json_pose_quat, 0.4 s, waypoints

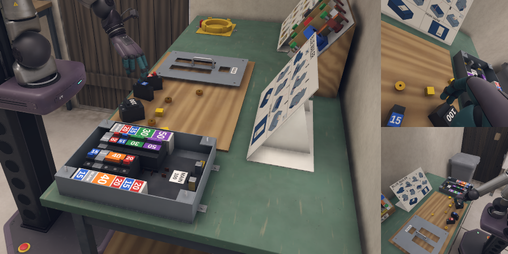R 376 94 138, 0 -1 -100, 89 -45 1, 59, tips 15 10 124, 24 84 126, 7 84 125, -10 40 66, -22 39 59. Base. Camera 844 -919 672, -21 80 -56, 96 26 1
{"arm": {"position": [0.376, 0.094, 0.138], "rotation": [0.006, 0.853, 0.522, -0.001], "gripper": 0.059, "thumb": [0.015, 0.010, 0.124], "index": [0.024, 0.084, 0.126], "middle": [0.007, 0.084, 0.125], "ring": [-0.010, 0.040, 0.066], "little": [-0.022, 0.039, 0.059]}, "base": [0.000, 0.000, 0.000]}

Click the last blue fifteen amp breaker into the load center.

{"arm": {"position": [0.371, 0.159, 0.137], "rotation": [0.000, 0.783, 0.622, 0.002], "ring": [-0.010, 0.041, 0.066], "little": [-0.021, 0.039, 0.060]}}
